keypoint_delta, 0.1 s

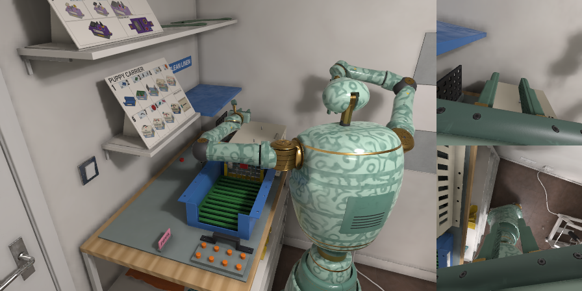R 575 530 1424, -1 100 0, 99 1 15, 29. L 134 553 1510, 35 4 94, 94 0 -35, 35. Base. Camera 1728, -1 45 89, 100 1 0

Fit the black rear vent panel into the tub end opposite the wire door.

R500500500 L496503495500501501499501500 B500500500
